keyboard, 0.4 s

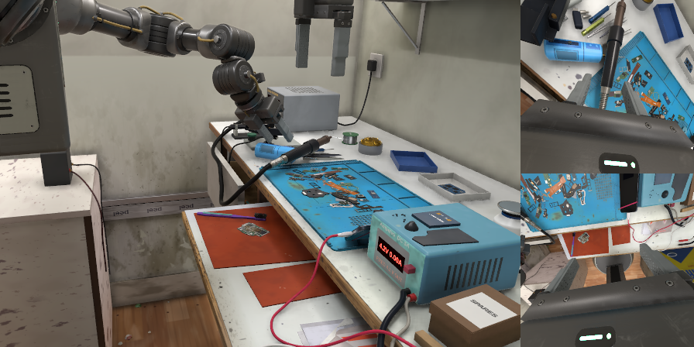R 101 76 771, 0 100 0, 39 0 -92, 110. L 55 295 1114, 54 76 37, 74 -22 -63, 56. Camera 1147, 1 33 94, 100 -3 0

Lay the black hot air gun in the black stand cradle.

L> d18 f16 w7 k2 e1 j6 x6
